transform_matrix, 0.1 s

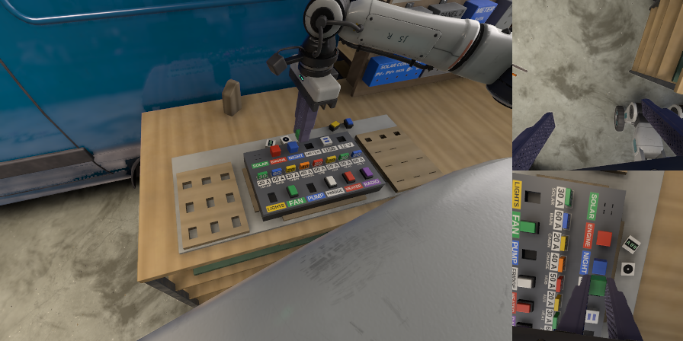R 447 -327 105, -1 -1 -100, 98 -21 0, 21. L 349 400 276, 0 0 -100, 20 -98 0, 128. Base. Head -28 53. Camera 135 -34 505, 53 -28 -80, -47 -88 0
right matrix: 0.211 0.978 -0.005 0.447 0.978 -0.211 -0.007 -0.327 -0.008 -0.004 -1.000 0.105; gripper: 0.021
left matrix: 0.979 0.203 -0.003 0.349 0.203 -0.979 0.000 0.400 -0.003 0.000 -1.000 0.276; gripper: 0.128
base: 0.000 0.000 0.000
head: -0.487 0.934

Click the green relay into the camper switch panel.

right matrix: 0.210 0.978 -0.003 0.459 0.978 -0.210 -0.003 -0.274 -0.003 -0.003 -1.000 0.105; gripper: 0.000
left matrix: 0.979 0.203 -0.003 0.349 0.203 -0.979 -0.001 0.400 -0.003 0.001 -1.000 0.276
head: -0.488 0.933
